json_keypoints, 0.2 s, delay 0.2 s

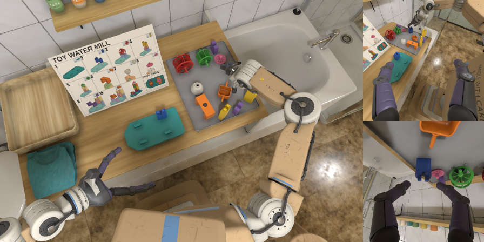R 581 -509 956, 55 -33 -77, 51 86 0, 56, tips 0 -37 146, 0 36 146. L 275 14 1215, 25 -82 -52, -89 -40 21, 126, tips 0 75 146, 0 -74 147. Base. Camera 141 -80 1880, 30 -12 -95, -37 -93 0
{"right": {"points": [514.2, -469.4, 1047.7, 561.2, -541.2, 955.6, 600.1, -476.0, 955.9], "thumb": [0.0, -36.9, 146.4], "index": [0.0, 35.6, 146.2]}, "left": {"points": [245.5, 112.0, 1276.9, 209.9, -15.5, 1229.8, 340.2, 43.0, 1199.4], "thumb": [0.0, 74.6, 146.0], "index": [0.0, -74.1, 146.5]}, "base": [0.0, 0.0, 0.000]}

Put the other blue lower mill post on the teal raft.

{"right": {"points": [533.3, -479.1, 1011.6, 579.3, -552.1, 919.9, 618.9, -486.9, 919.6], "index": [0.0, 36.0, 146.3]}, "left": {"points": [245.9, 112.0, 1276.7, 210.3, -15.5, 1229.6, 340.7, 43.0, 1199.3]}, "base": [0.1, 0.0, 0.000]}
